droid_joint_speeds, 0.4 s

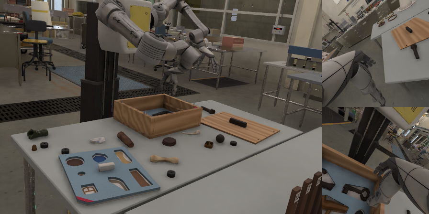R joints 63 41 -75 127 105 -70 -60, 345 -33 152, -7 -3 -100, -87 49 5, 76, tips 11 4 134, 25 97 136, 6 96 136, -11 43 71. L joints 70 120 -104 126 -119 20 -137, 378 484 214, 0 0 -100, -100 0 0, 104, tips 9 10 133, 25 -112 135, 6 -113 135, -11 -113 131. Torso joints 795. Base. Camera 951 -1424 529, -40 87 -30, 89 44 10

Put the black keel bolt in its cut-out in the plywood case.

[-0.09, -0.23, -0.01, -0.21, -0.65, 0.49, 1.03, 0.53, 0.004, 0.030, 0.000, 0.000, -0.025, 0.000, 0.000, -0.020, 0.000, 0.000, 0.000, 0.000, 0.00, 0.00, 0.00, 0.00, 0.00, 0.00, 0.00, 0.00, 0.000, 0.000, 0.000, 0.000, 0.000, 0.000, 0.000, 0.000, 0.000, 0.000, 0.000, 0.000, 0.000, 0.000, 0.000, 0.000]
